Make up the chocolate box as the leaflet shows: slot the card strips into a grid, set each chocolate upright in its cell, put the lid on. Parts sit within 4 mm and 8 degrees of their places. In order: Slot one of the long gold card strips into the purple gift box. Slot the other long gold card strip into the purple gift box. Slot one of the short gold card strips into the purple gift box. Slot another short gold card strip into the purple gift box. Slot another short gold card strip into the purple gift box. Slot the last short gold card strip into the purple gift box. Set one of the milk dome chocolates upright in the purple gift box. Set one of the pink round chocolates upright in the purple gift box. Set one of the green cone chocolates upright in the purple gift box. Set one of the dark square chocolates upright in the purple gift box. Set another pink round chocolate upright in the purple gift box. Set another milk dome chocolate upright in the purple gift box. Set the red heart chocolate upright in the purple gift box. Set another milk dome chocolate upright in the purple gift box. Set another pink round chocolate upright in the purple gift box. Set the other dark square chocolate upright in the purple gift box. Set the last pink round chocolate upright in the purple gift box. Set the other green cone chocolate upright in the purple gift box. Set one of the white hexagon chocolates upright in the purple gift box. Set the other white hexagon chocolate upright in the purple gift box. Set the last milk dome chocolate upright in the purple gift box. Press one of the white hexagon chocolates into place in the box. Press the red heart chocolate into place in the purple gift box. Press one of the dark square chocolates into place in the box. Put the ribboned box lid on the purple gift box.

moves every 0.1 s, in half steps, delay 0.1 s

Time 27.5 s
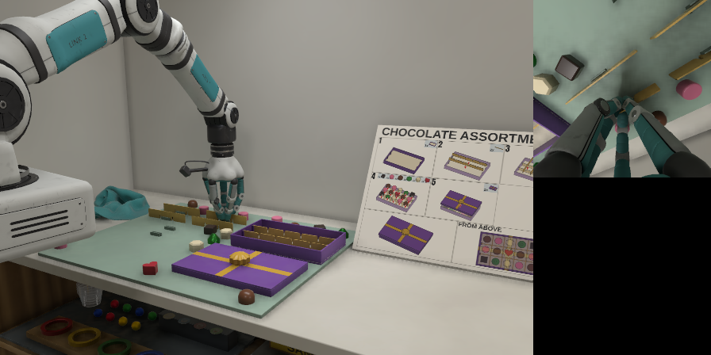C513 R470591567500600500552500586010t500490648i509498651m508512647r492512647l491498651e435472489

hold
hold
R499488498t500504497i493503495m497495497l507503495
R501478498
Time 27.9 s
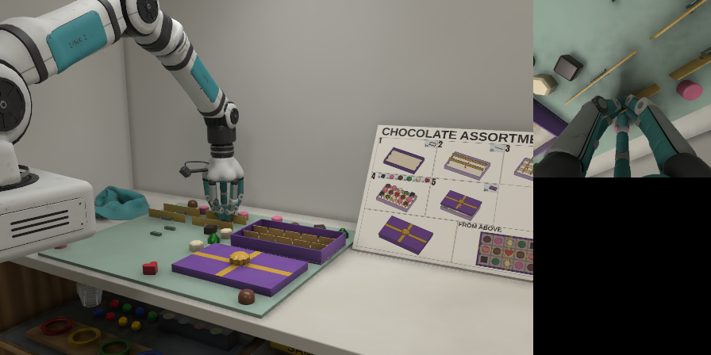C513 R470591567500600500552500586008t500490647i510497648m507511647r493511647l490497648e435472489

R503460495500502500500
R507450488500504500500i494503496l507503496
R522458473500512500500t500503498
R538476456500524500500
